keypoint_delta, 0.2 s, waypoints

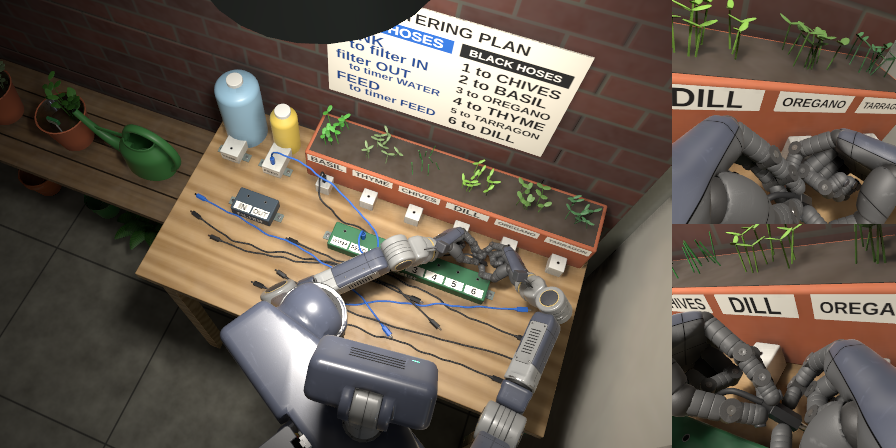R 341 1470 575, -74 64 20, 27 0 96, 6, tips 16 32 106, 19 59 107, 6 45 62, -10 43 56, -22 42 51. L 329 1444 578, 73 59 -33, -40 -1 -92, 0, tips 15 -37 124, 24 -52 126, 6 -51 125, -10 -42 58, -22 -41 53. Base. Camera 2372, -1 91 42, 100 2 0

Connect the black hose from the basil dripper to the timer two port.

R500500500496500488503501513t500488501i498512501m500499505r500498503l500499502 L500500500500500500500500500t501493498i498505498m500502499r500500500l500500500 B500500500
